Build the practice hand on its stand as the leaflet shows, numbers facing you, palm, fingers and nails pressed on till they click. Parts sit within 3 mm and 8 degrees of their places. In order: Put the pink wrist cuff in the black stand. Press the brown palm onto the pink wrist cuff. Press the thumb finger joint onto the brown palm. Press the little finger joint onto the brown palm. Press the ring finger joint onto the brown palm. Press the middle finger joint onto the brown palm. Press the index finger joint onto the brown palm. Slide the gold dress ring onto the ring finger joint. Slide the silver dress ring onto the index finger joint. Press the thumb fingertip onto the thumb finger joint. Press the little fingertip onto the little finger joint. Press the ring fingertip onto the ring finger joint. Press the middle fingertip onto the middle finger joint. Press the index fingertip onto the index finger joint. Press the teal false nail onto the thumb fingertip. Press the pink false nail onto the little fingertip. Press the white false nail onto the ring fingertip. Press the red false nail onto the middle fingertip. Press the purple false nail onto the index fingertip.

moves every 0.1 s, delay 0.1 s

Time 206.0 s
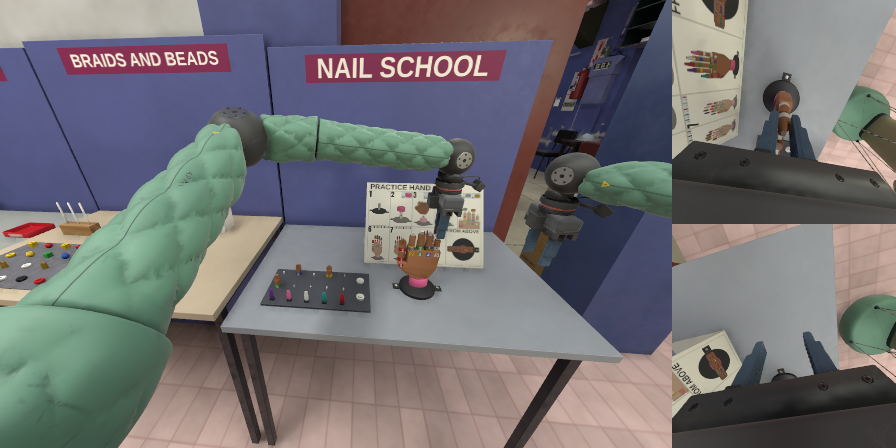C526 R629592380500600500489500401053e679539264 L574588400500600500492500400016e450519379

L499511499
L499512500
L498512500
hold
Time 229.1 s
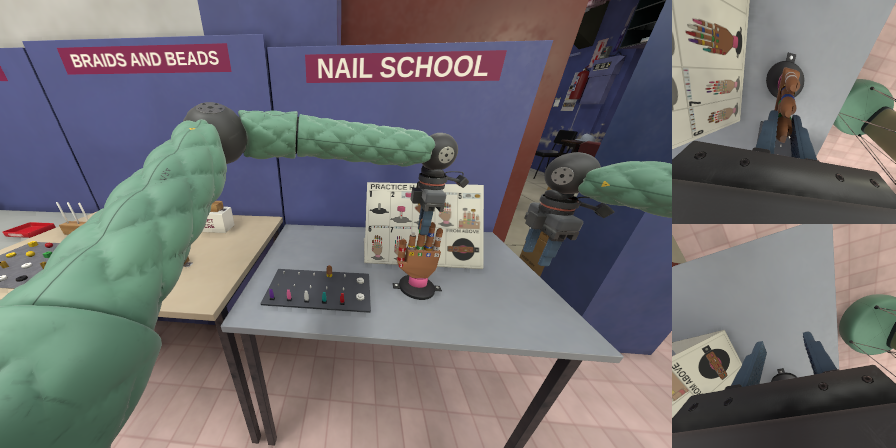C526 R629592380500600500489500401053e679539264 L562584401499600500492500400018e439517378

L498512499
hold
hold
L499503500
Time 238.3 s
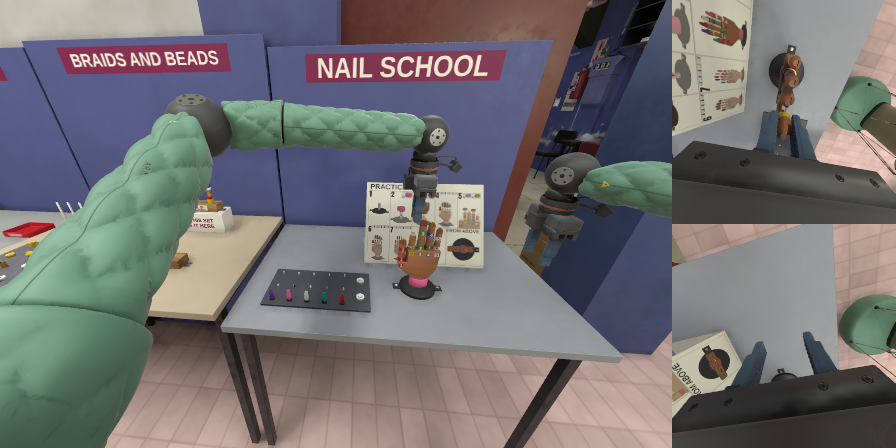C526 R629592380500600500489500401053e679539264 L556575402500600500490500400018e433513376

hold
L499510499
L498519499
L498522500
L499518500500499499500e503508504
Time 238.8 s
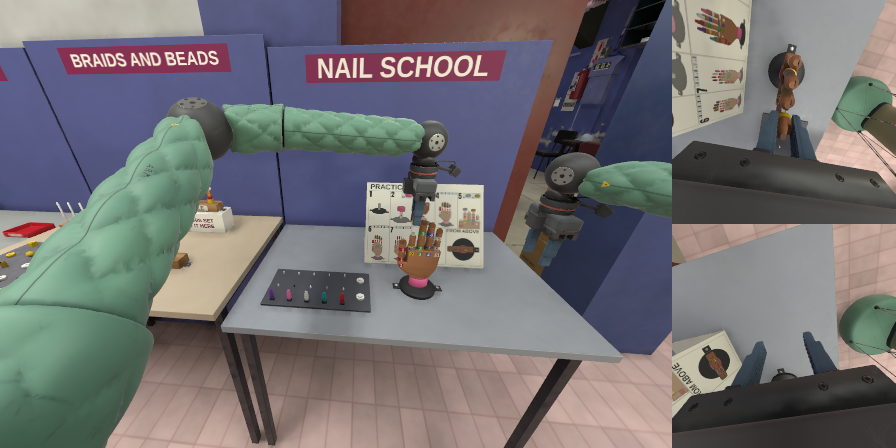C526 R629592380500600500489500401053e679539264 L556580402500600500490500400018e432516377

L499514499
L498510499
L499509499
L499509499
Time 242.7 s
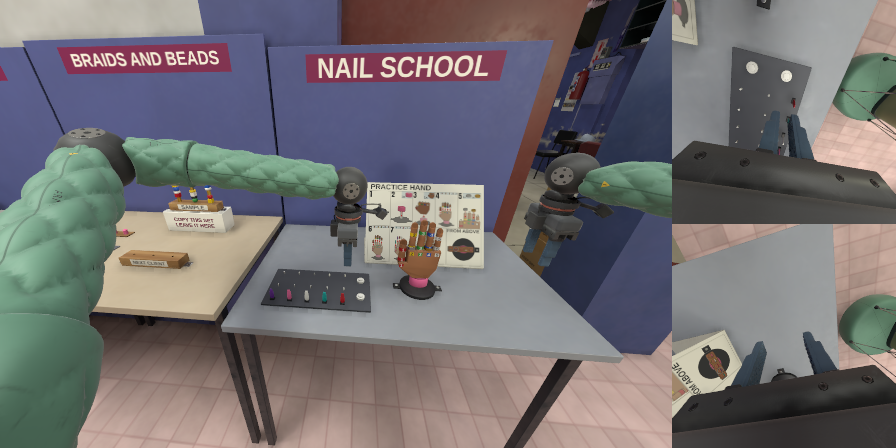C526 R629592380500600500489500401053e679539264 L507603387501600500491500400014e386527367

L466533489500501500500
L472528491e480515491
L482521494
L491512497
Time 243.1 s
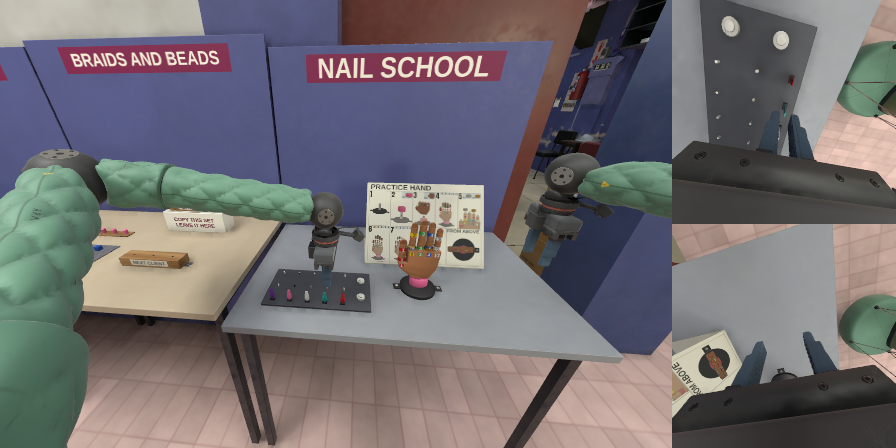C526 R629592380500600500489500401053e680539264 L494616383501600500490500400014e373536362

L497506498
hold
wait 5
L501500499
hold
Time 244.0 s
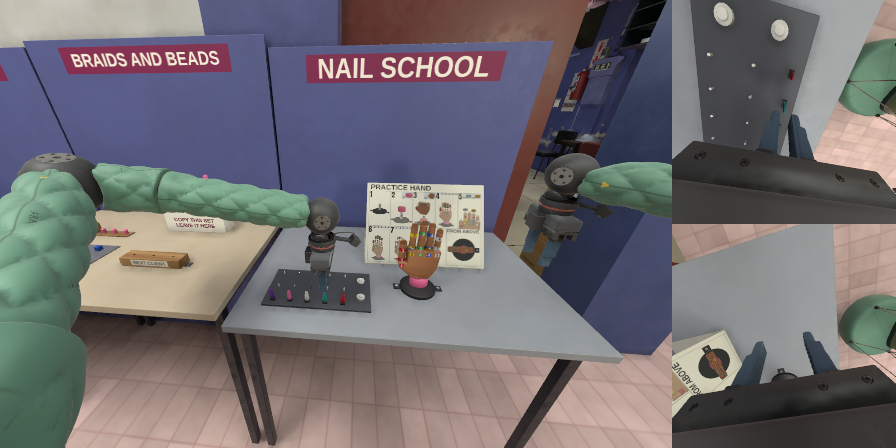C526 R629592380500600500489500401053e679539264 L492618383501600500490500400014e371538361

L501501499
hold
hold
L500508499
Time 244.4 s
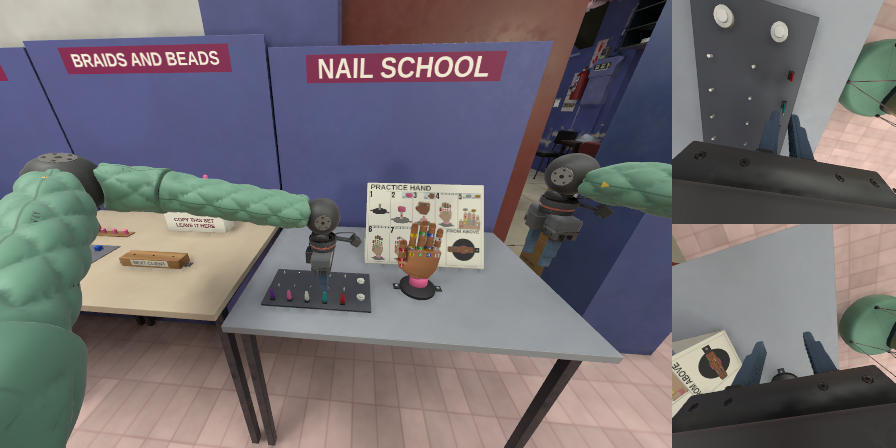C526 R629592380500600500489500401053e679539264 L493618383501600500490500400014e371538362

L500515499500500501500
L499517499
L500515499
L500511499
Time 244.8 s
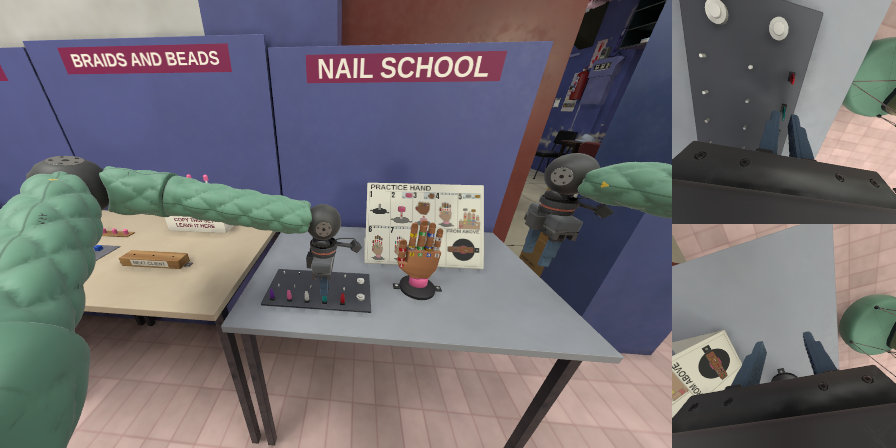C526 R629593380500600500489500401053e679539264 L493624383500600499491499400014e372540363

L500508499
Le504499502
hold
hold
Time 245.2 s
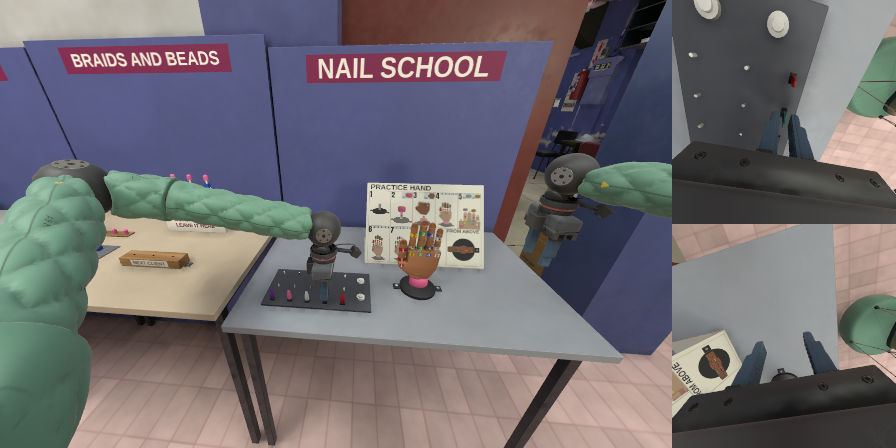C526 R629592380500600500489500401053e679539264 L493627383500600500490500400014e373540363

L499501499500499500486
hold
hold
hold
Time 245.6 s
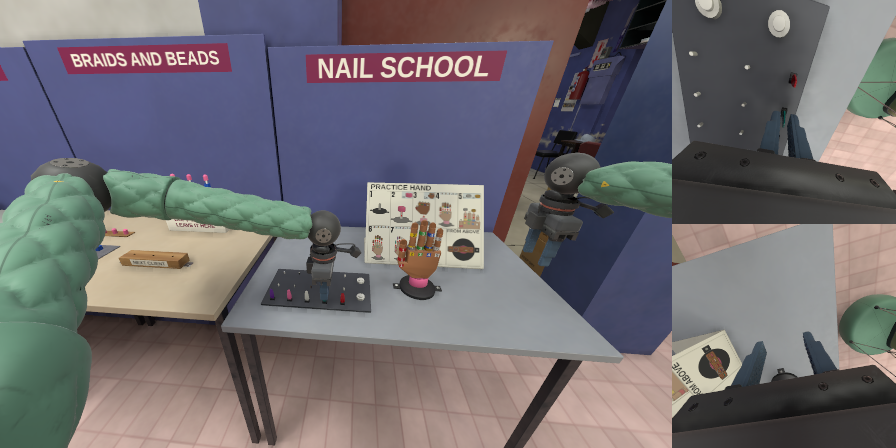C526 R629592380500600500489500401053e679539264 L493627383500600500491500400002e373540363

hold
hold
L503487500
L508474502
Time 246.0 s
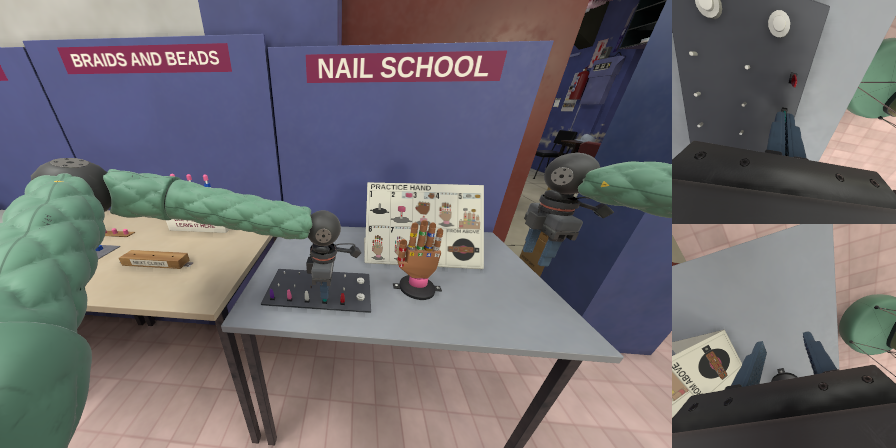C526 R629592380500600500489500401053e679539264 L493626383500600500491499400001e373540363

L521465506e520482508
L533462510e530478513
L539463512e537478515
L541463513e540479515
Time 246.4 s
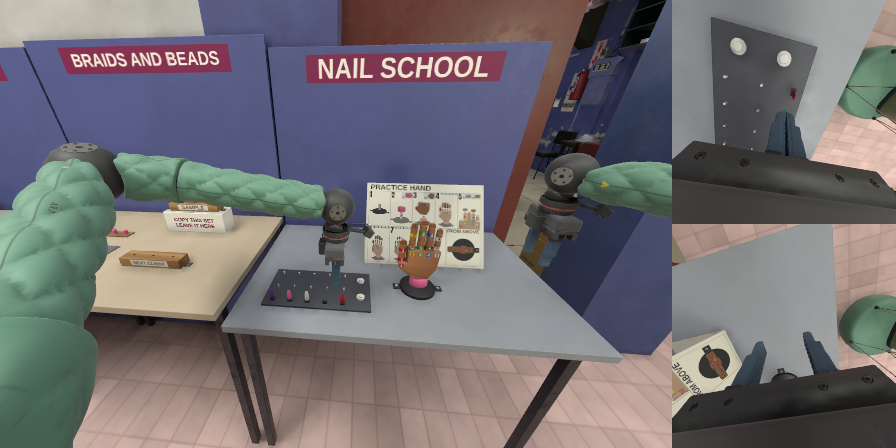C526 R629592380500600500489500401053e679539264 L503611386500600500491500400001e379534366

L541465512e541481514
L542465512e542482513
L542467513e542482511
L543466513
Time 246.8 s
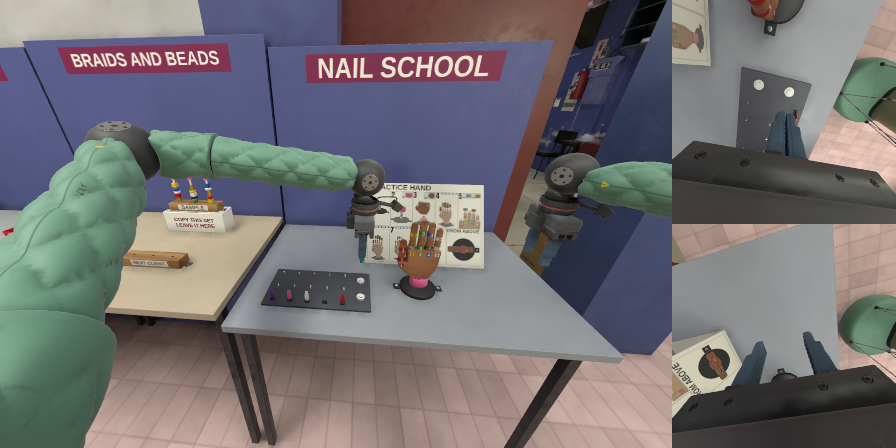C526 R629592380500600500489500401053e679539264 L521596392499600499491499400001e396525371

L544467513
L543469513
L541472513e544487506
L536476512e540489504
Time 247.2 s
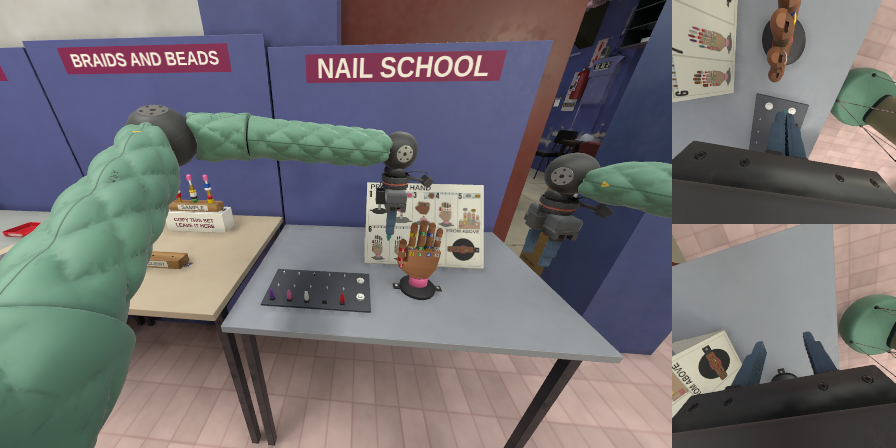C526 R629593380500600500489500401053e679539264 L540582398499600499491499400001e414518375

L527484508e531494503
L515493504
L505498502
hold
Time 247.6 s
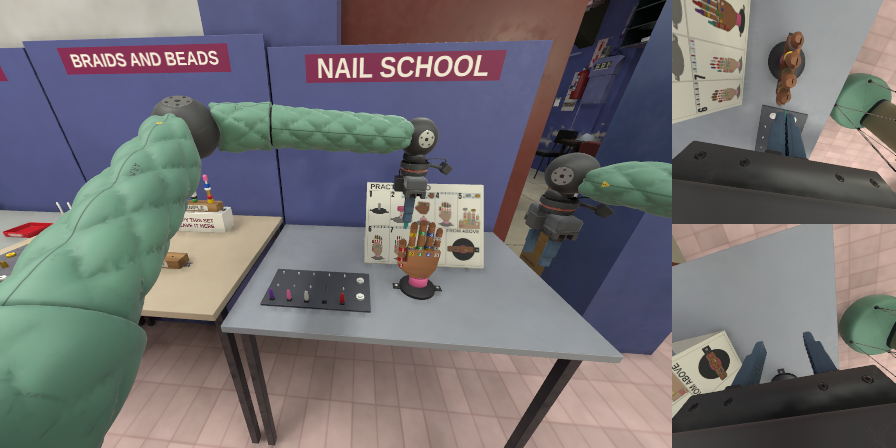C526 R629592380500600500489500401053e679539264 L550576401499600499491499400001e426514375

hold
hold
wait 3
L497501499
hold
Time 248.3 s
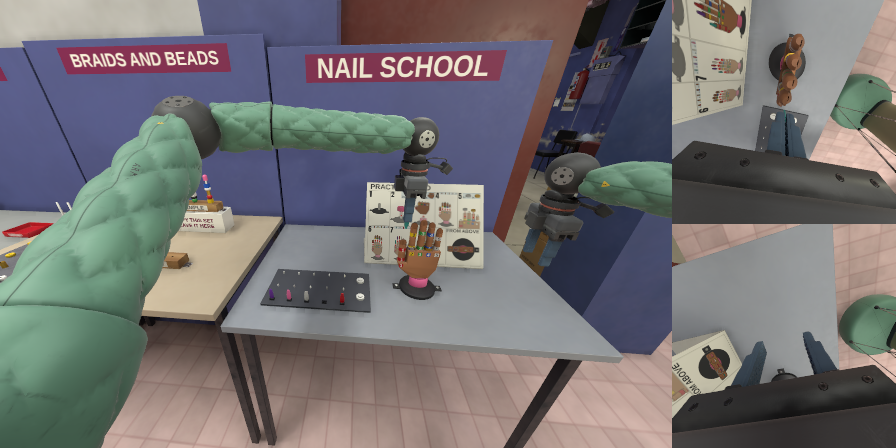C526 R629592380500600500489500401053e679539264 L550576401500600500491500400001e427514376

L498500500
hold
hold
L499510498
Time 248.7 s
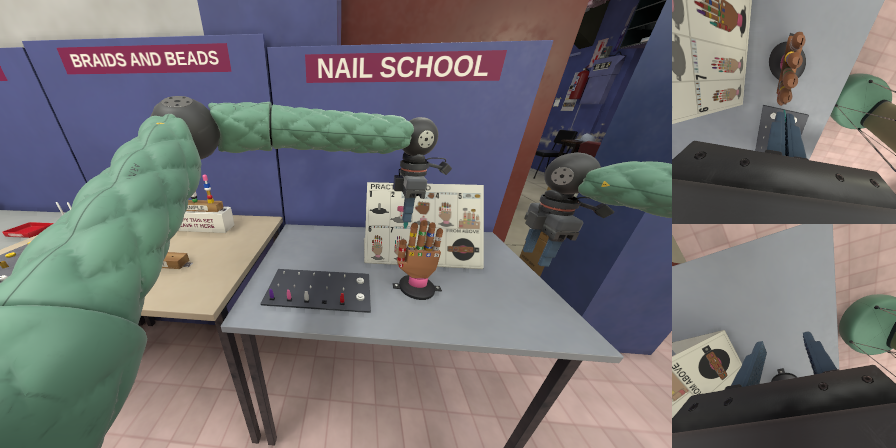C526 R629592380500600500489500401053e679539264 L550576401500600500491500400001e427514376

L499519498
L498521498
L499518499e503507503
L499515499
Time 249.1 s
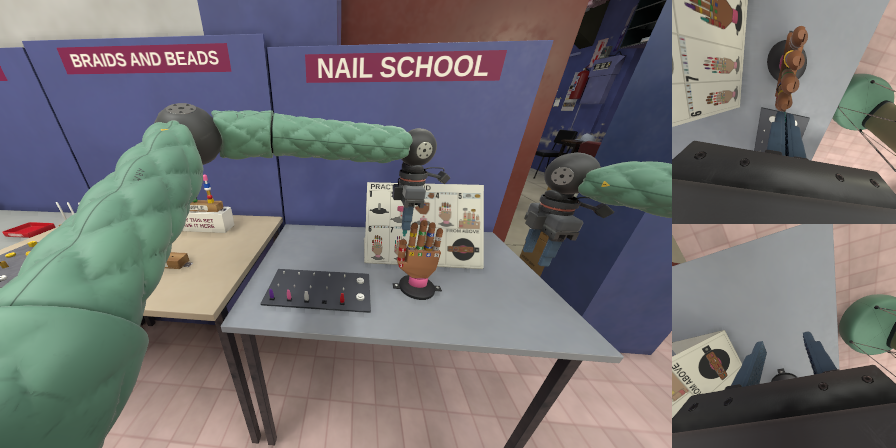C526 R629592380500600500489500401053e679539264 L550583401500600500491500400001e426517377

L499512499
L499511500
L499510501
L499510501
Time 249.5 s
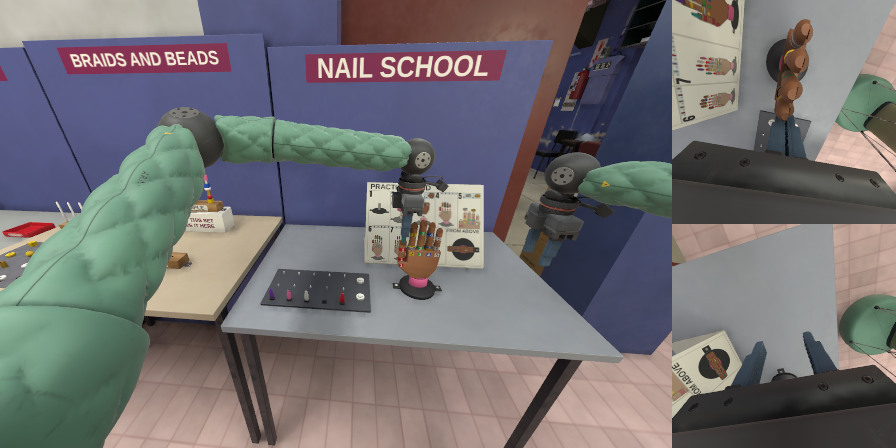C526 R629592380500600500489500401053e679539264 L550588401500600500491500400001e427519377

L499509500
L499509499
L499510499
hold
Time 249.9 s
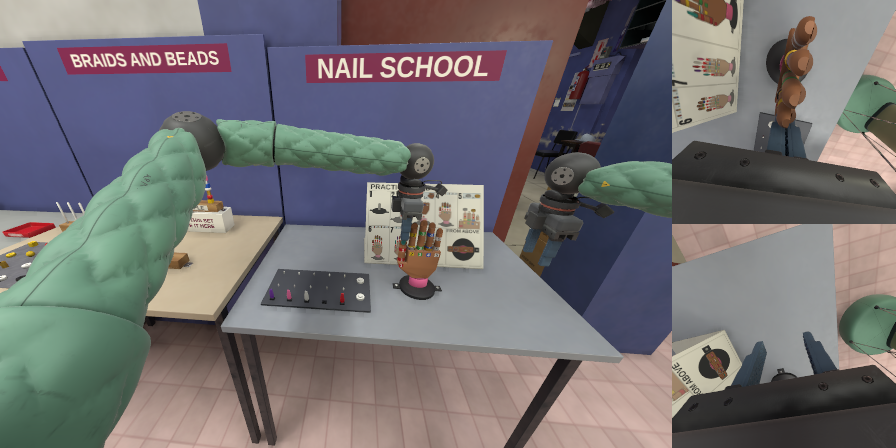C526 R629592380500600500489500401053e679539264 L550590402500600500491500400001e427521378

hold
L498504500
L498500499e502499500
L498499499e502498500
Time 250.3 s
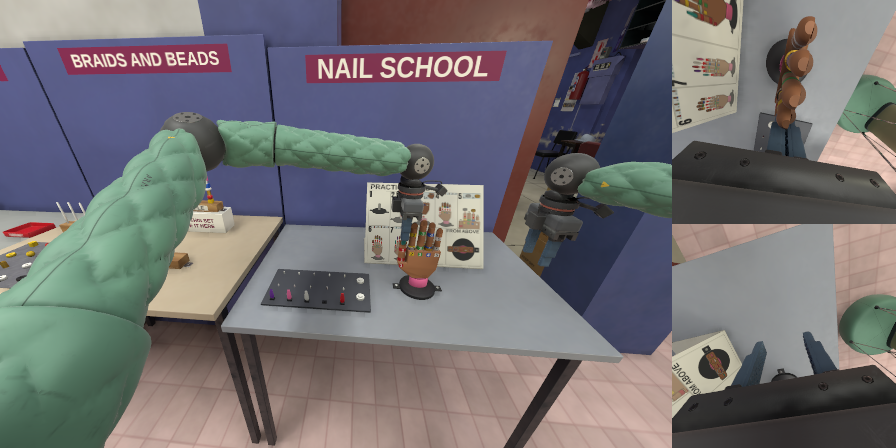C526 R629593380500600500489500401053e679539264 L550590402500600500491500400001e427521378

hold
hold
hold
L499499499500500500513
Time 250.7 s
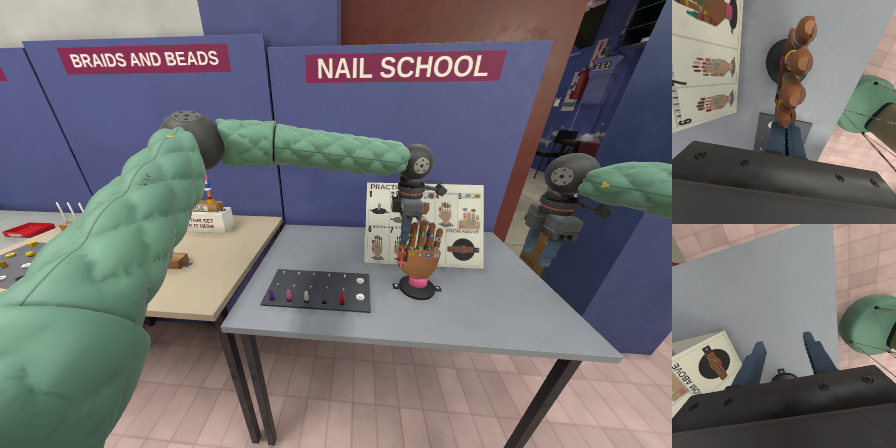C526 R629593380500600500489500401053e679539264 L550590401500600500491500400001e427520378

hold
hold
hold
hold
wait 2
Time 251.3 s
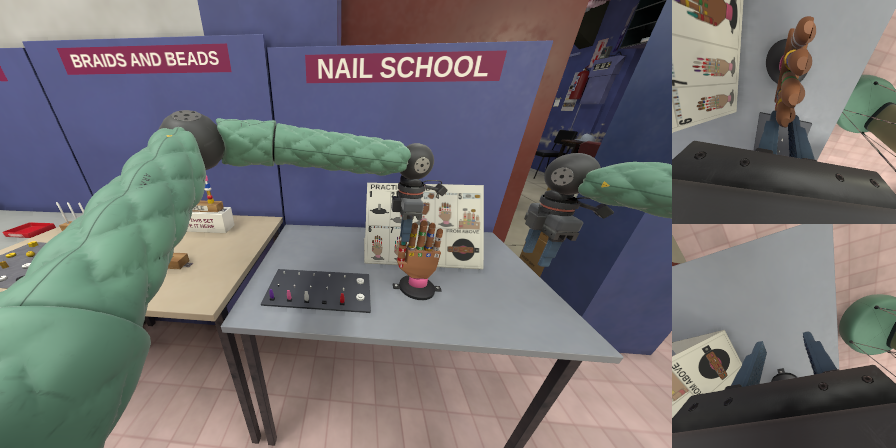C526 R629593380500600500489500401053e679539264 L550590401500600500491500400014e427520378

L495490499
L488481498
L471485494e476496494
L455496490e461501492
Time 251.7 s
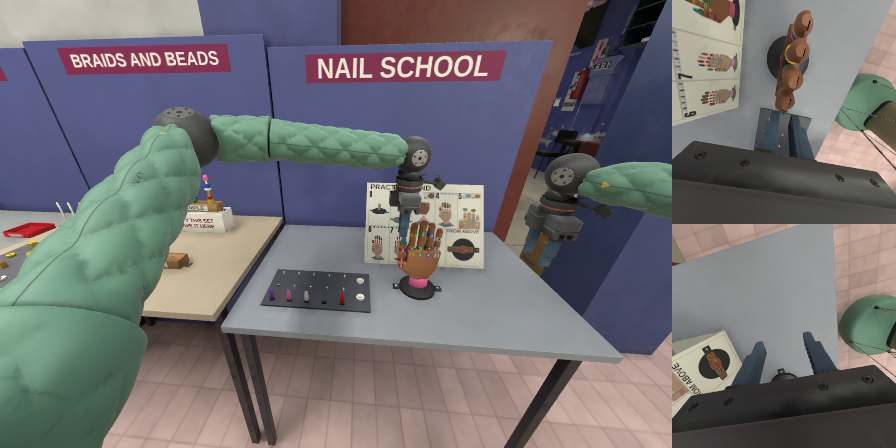C526 R629593380500600500489500401053e679539264 L547585401500600500491500400014e424519377

L446504489e452506490
L446510489e453510490
L448513490e454512489
L448514489e453513487
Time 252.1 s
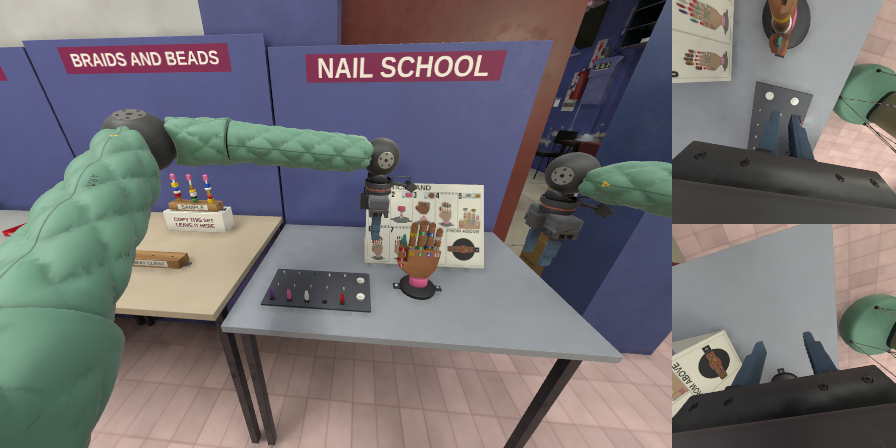C526 R629592380500600500489500401053e679539264 L525587396500600500491500400014e405520372

L449516489e455514485
L449517489e455515483
L450518490e456517482
L451519490e458519481
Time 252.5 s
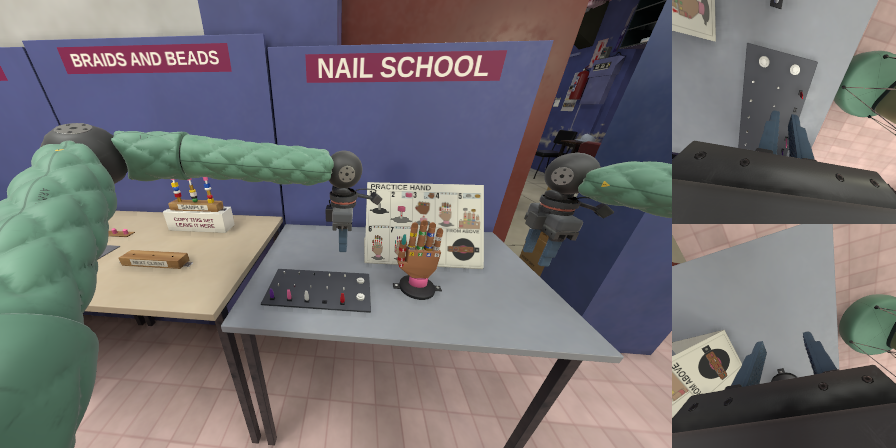C526 R629592380500600500489500401053e679539264 L503594392500600500491500400014e383525365

L452522490e459521480
L452523490e460523478
L454525490e463522477
L455528490e463522475
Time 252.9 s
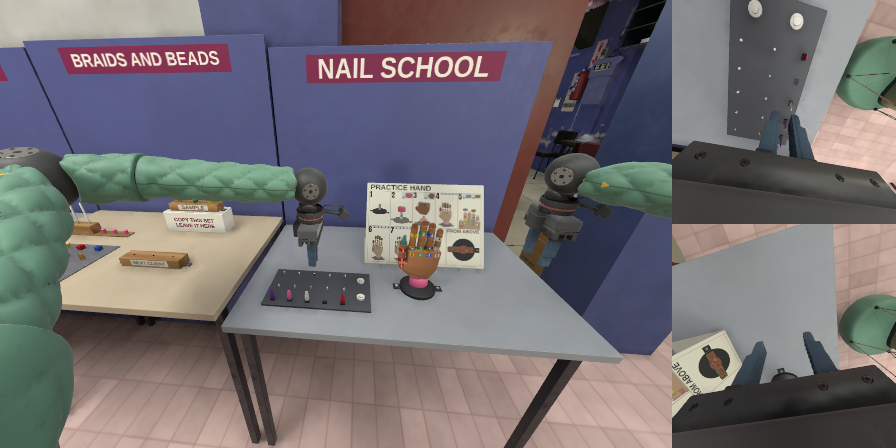C526 R629592380500600500489500401053e680539264 L482603388500600500491500400014e364534355

L462529491
L470530493
L483523496
L492516498
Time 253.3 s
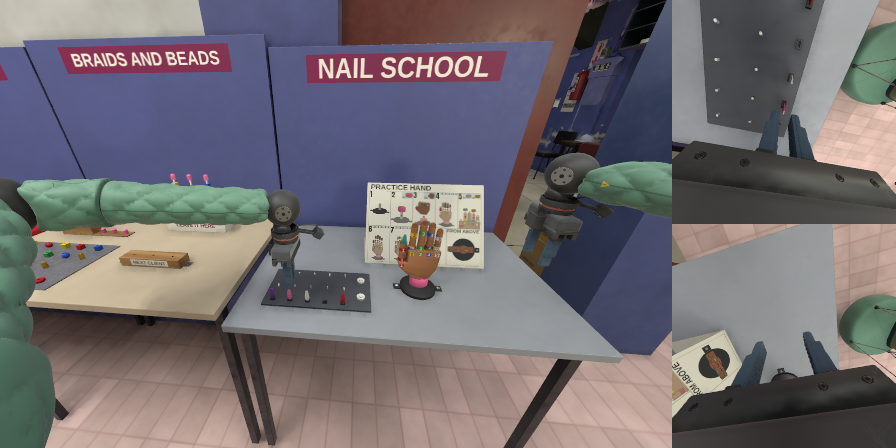C526 R629592380500600500489500401053e680539264 L467616385500600500491500400014e350544346

hold
L500502499
hold
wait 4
L502500499
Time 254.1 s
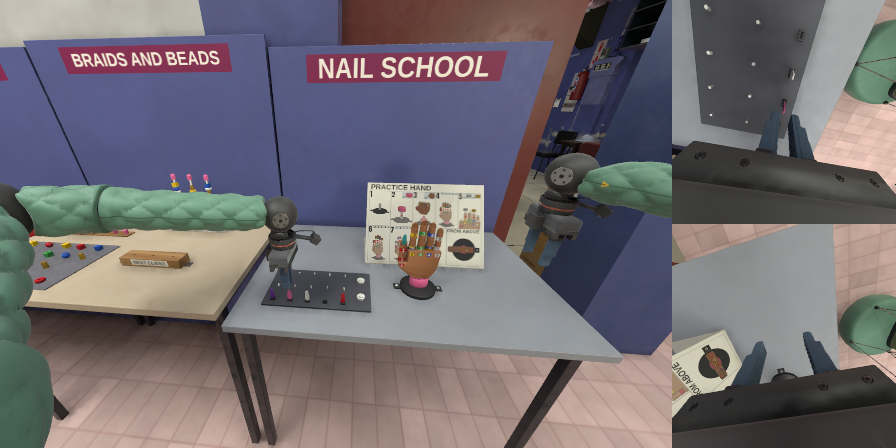C526 R629592380500600500489500401053e680539264 L466618385500600500491500400014e349546344

hold
hold
hold
L501507498
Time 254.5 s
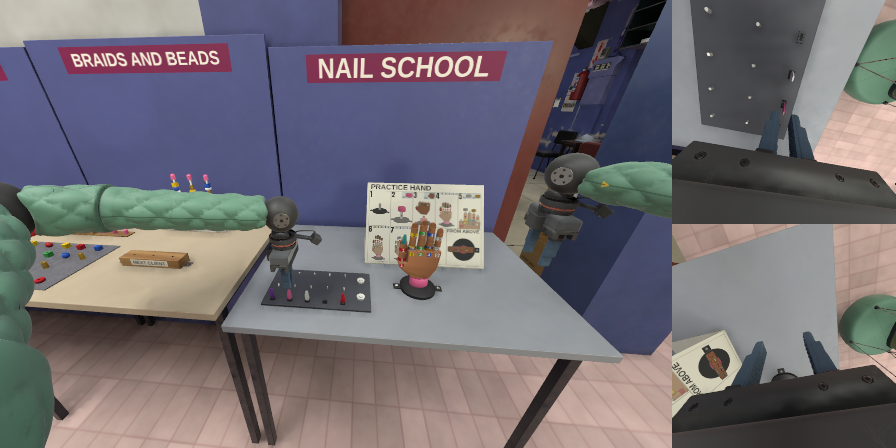C526 R629592380500600500489500401053e680539264 L467618385500600500491500400014e349546345

L501515498
L500518499
L500516499e504500504
L500511499e502500503
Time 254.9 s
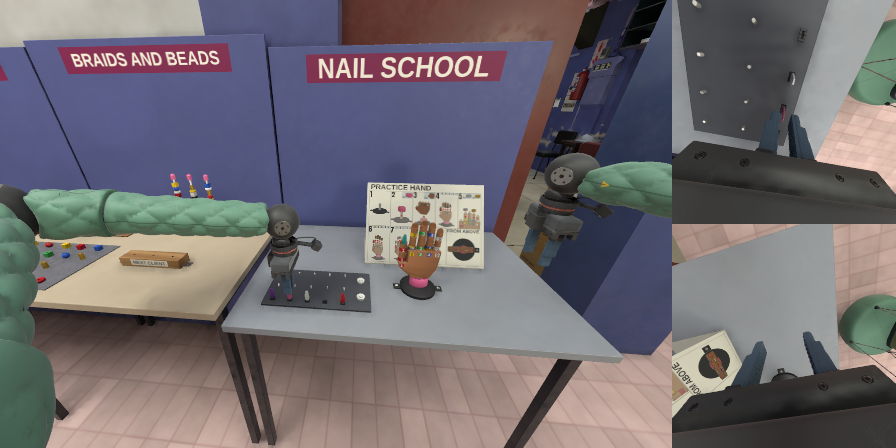C526 R629592380500600500489500401053e680539264 L467624385500600499491499400014e349547346

L500507499e503500503
L500504499e501501502
hold
hold
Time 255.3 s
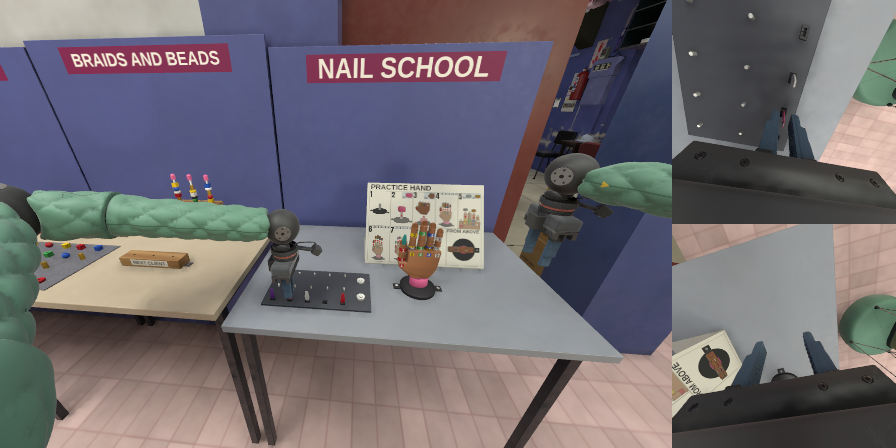C526 R629592380500600500489500401053e680539264 L467627385500600500491500400014e350547346

L500500499500500500486
hold
hold
hold
hold
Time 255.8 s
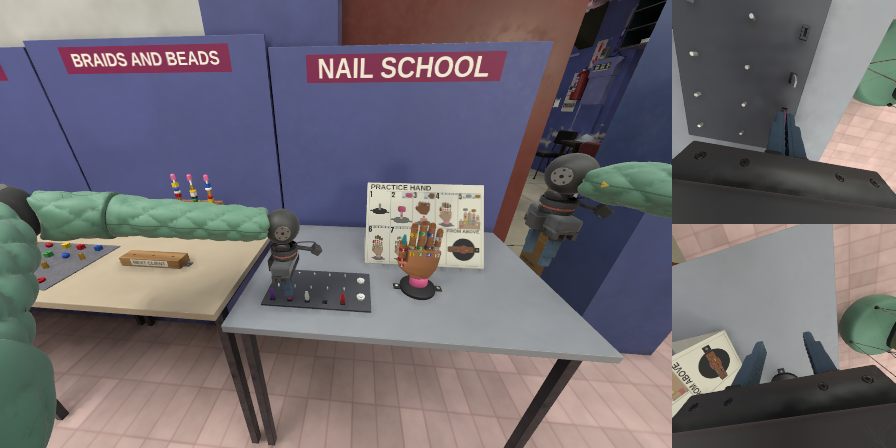C526 R629592380500600500489500401053e680539264 L467627385500600500491500400001e350548346

hold
L502489498
L506476499
L519466501
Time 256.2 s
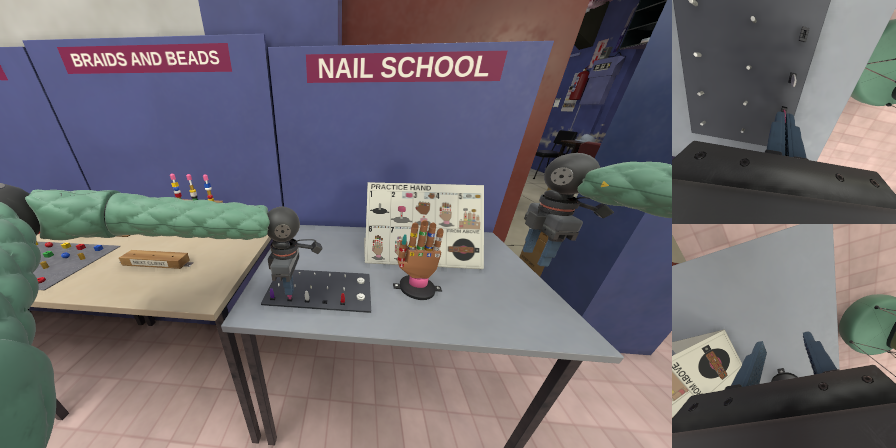C526 R629592380500600500489500401053e680539264 L468623385500600500491500400001e350547346

L531464503e526477520
L538465505e534473524
L540466505e536474524
L542467504e539476524
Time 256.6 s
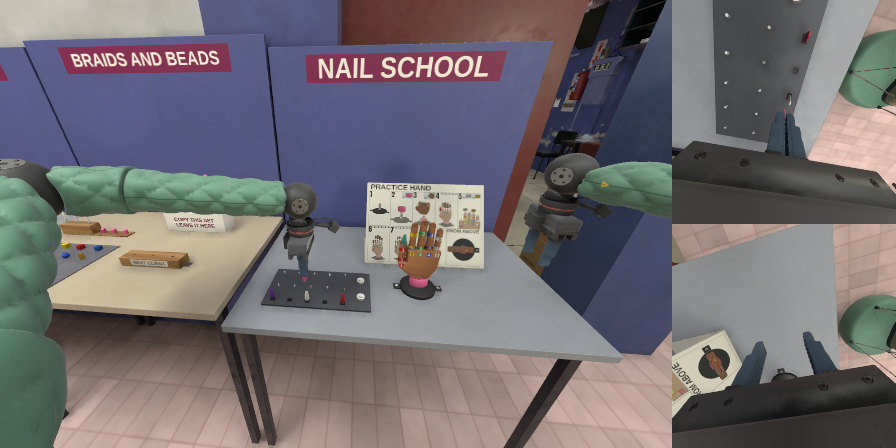C526 R629592380500600500489500401053e679539264 L481608387500600500491500400001e359539352

L544468505e540477523
L544470505e543479522
L545470505e543478520
L545471505e543479518
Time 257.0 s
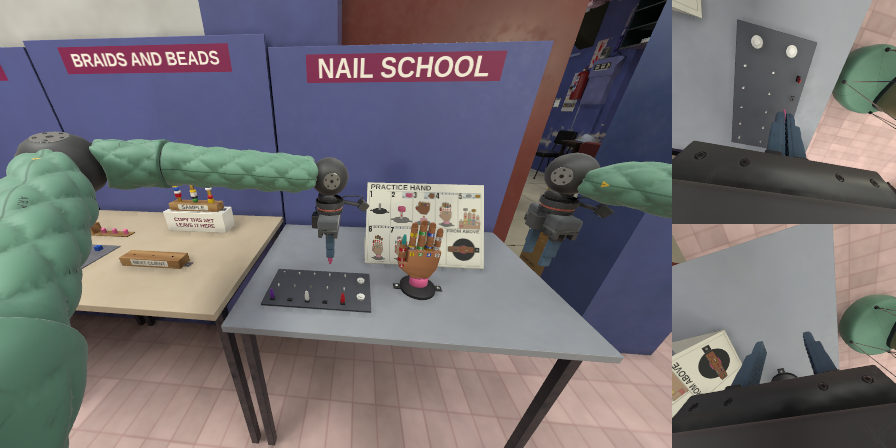C526 R629592380500600500489500401053e679539264 L499595389500600500491499400001e375529361

L545472505e544481517
L545473505e545482515
L546473505e546482513
L547473505e547484512
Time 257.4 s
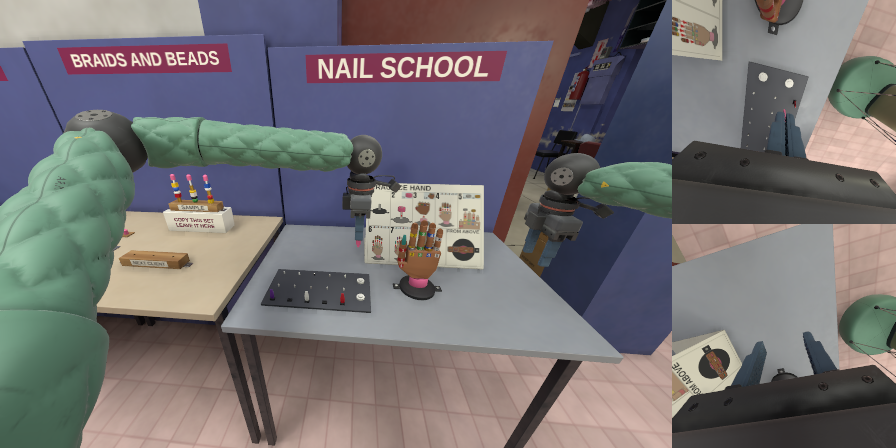C526 R629593380500600500489500401053e679539264 L519583392500600499491499400001e393520368

L547475505e548486511
L547476506e548487509
L546477506e548488507
L547478506e550489506
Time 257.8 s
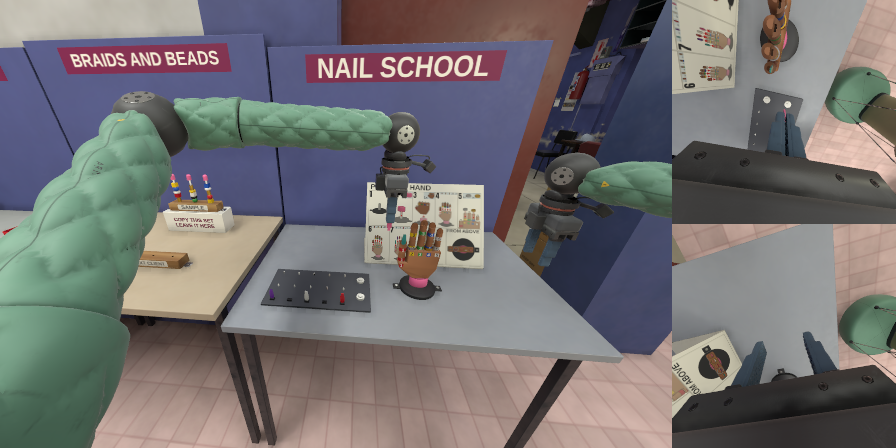C526 R629592380500600500489500401053e679539264 L539571394500600499491499400001e413512372

L548480505e551491505
L549482505e553494504
L549486506e553497503
L546495506e550502503
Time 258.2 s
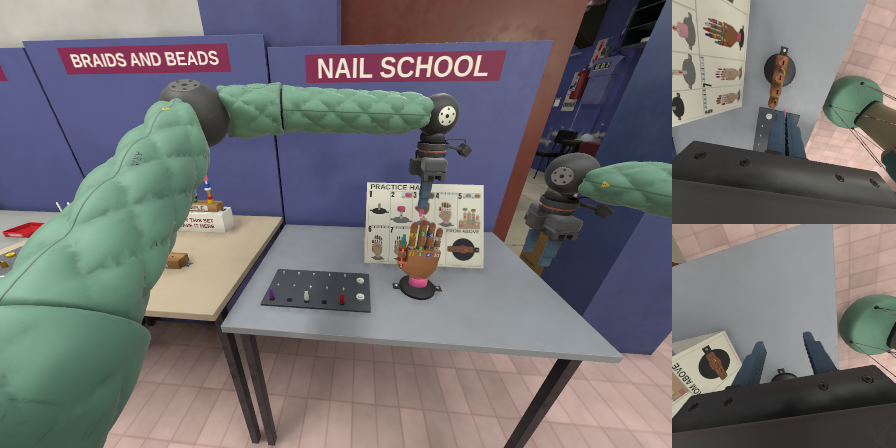C526 R629592380500600500489500401053e679539264 L560563397500600499491499400001e434507374

L539503504e542505502
L522509502e526506502
L508510501
L500507501
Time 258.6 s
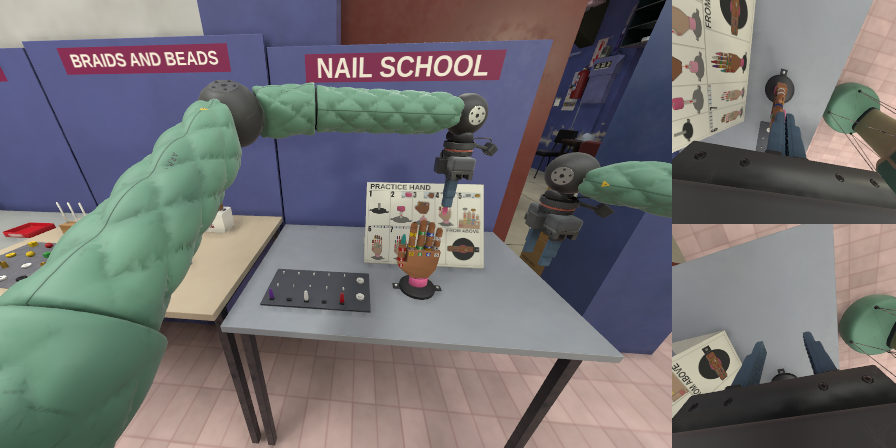C526 R629592380500600500489500401053e679539264 L574564399499600499491499400001e450508374

hold
hold
hold
L498500499
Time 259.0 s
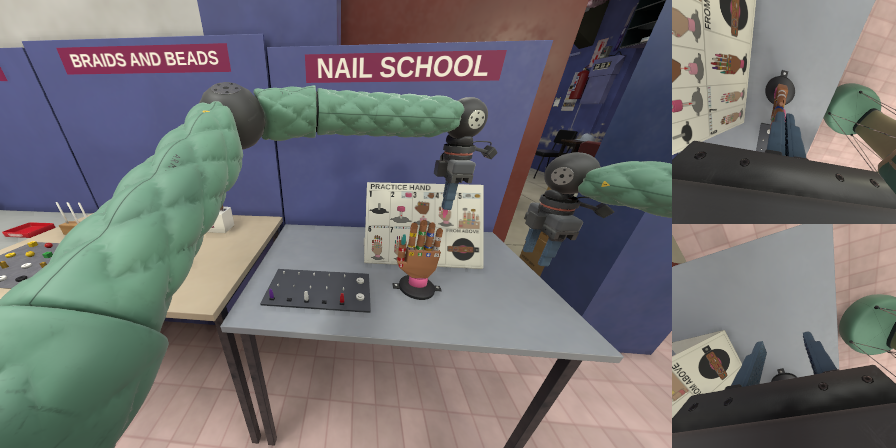C526 R629592380500600500489500401053e679539264 L575566399500600500491500400001e450509374

hold
hold
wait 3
L497500499
hold
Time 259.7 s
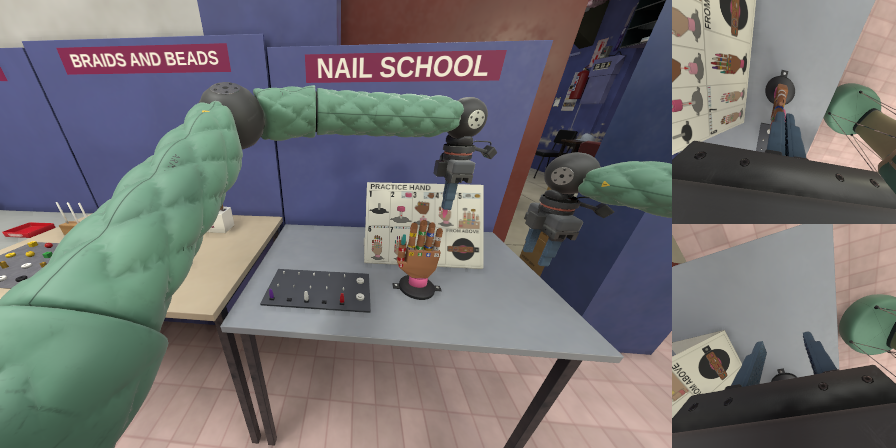C526 R629592380500600500489500401053e679539264 L574566399500600500491500400001e450509374

hold
hold
L498510499
L498519499
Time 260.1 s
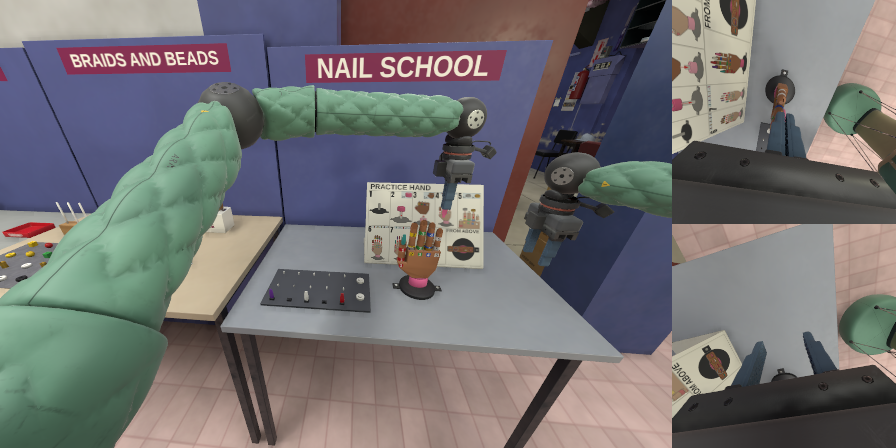C526 R629592380500600500489500401053e679539264 L574566399500600500491500400001e450509375

L498521499
L498518499e502507503
L498515499e503507503
L499512500e503508503
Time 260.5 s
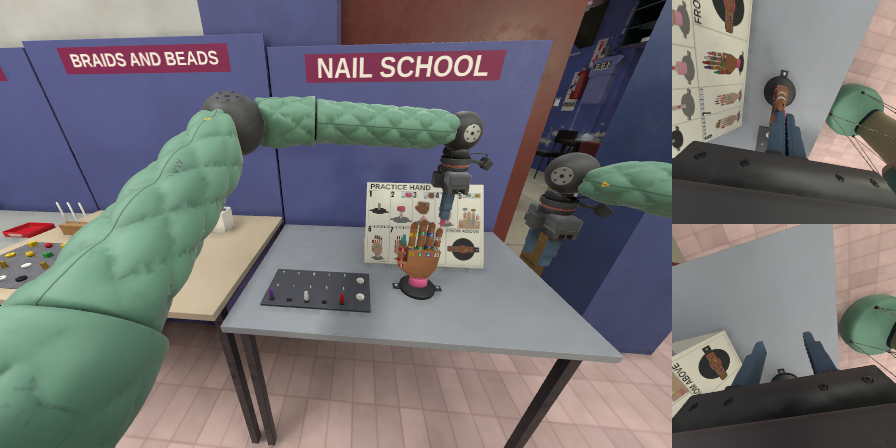C526 R629593380500600500489500401053e679539264 L574574399500600500491500400001e449512376

L499511501
L499509501
L499509500
L499509499
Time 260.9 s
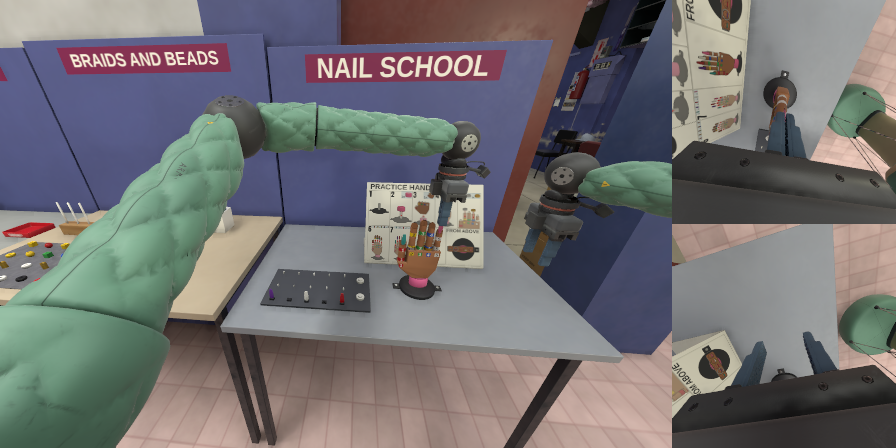C526 R629592380500600500489500401053e679539264 L574578399500600500491500400001e450514377

L499509499
L498511499
L498511499
hold
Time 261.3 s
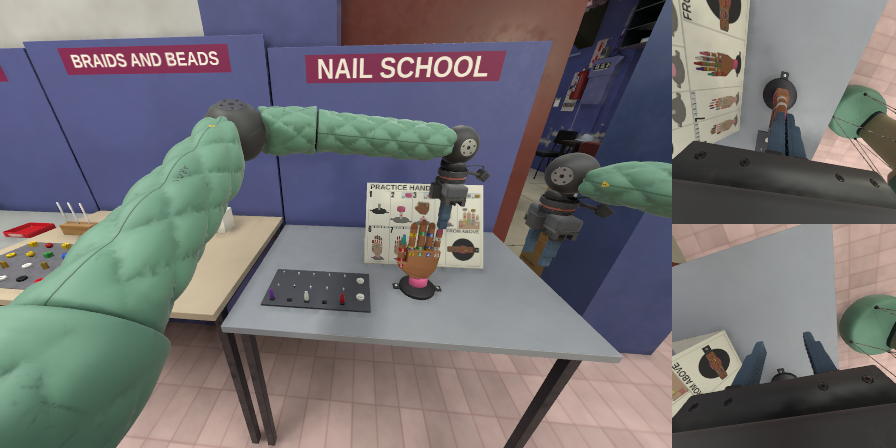C526 R629592380500600500489500401053e679539264 L574580399500600500491500400001e450515378

hold
L498507500
L498504500
L498501500
L498499499
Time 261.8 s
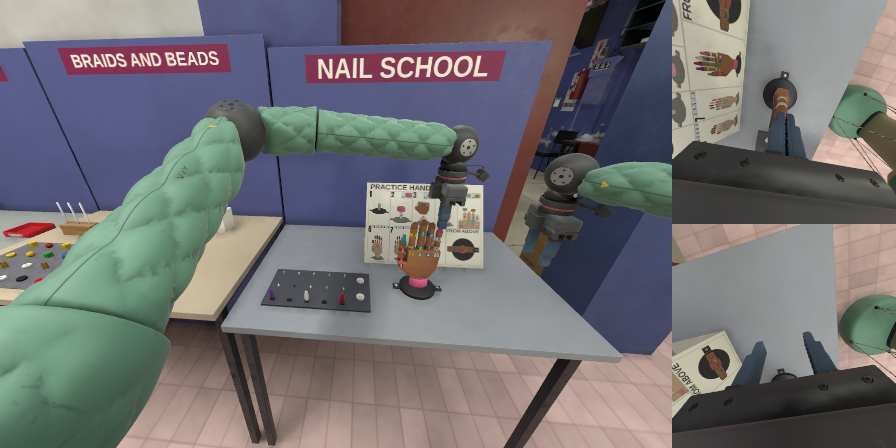C526 R629593380500600500489500401053e679539264 L574580399500600500491500400001e450515377

hold
hold
L499498499500500500513
hold
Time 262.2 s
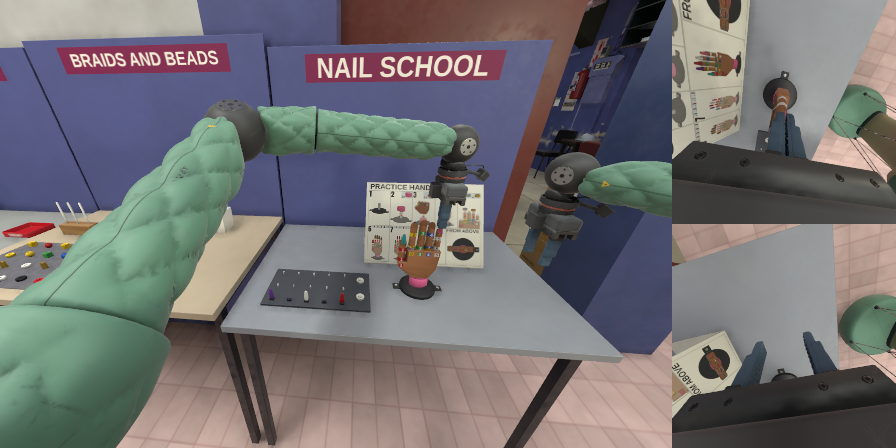C526 R629592380500600500489500401053e679539264 L574580399500600500491500400001e449515377

hold
L498499499
hold
hold
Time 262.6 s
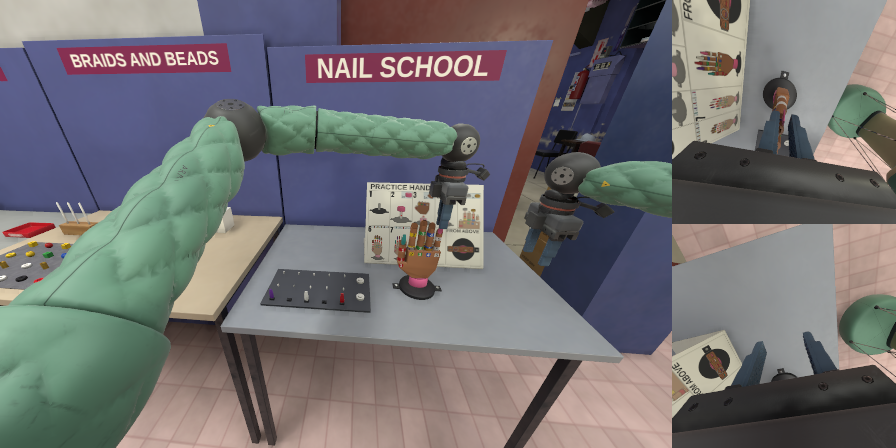C526 R629592380500600500489500401053e679539264 L574579399500600500491500400014e450515377

hold
hold
L499487499e503494497
L495475498e500488495
L477479495e480491497
